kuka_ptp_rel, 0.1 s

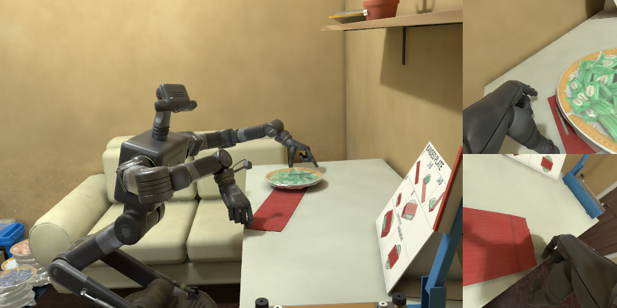R joints 124 53 -100 129 -112 104 -64, 480 -249 10, -1 0 -100, 71 -70 -1, 25, tips 16 19 107, 17 74 108, 6 43 74, -10 40 66, -22 39 60. L joints 76 72 -48 103 75 -56 30, 605 351 30, 17 -25 -95, -98 3 -19, 72, tips 15 13 123, 15 -105 124, 6 -44 74, -10 -40 67, -21 -39 59. Torso joints 108. Base. Camera 860 -1554 603, -28 93 -25, 96 27 -7

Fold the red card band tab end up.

R: PTP_REL {A1 -0.38, A2 -0.28, A3 -0.29, A4 0.07, A5 -0.60, A6 -0.05, A7 0.45}
R: GRIP(24.6)
L: PTP_REL {A1 -0.09, A2 -0.15, A3 -0.09, A4 0.14, A5 -0.33, A6 0.07, A7 0.31}
